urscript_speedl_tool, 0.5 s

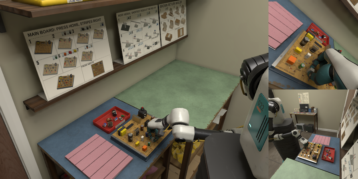R 98 712 716, -3 100 6, -74 -7 67, 1, tips 16 36 124, 17 57 126, 6 45 62, -10 43 56, -22 42 50. Base. Camera 735, 0 52 86, 100 -1 0

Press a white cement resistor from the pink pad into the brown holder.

speedl(in_tool([-0.002, 0.003, -0.061, 0.00, 0.00, 0.00]), a=5)
rq_move(228)
set_thumb([-0.002, -0.012, 0.000])
set_index([-0.005, 0.015, 0.000])
set_middle([0.000, -0.003, 0.017])
set_ring([0.000, -0.007, 0.015])
set_little([-0.001, -0.003, 0.011])
set_base([0.000, 0.000, 0.000])
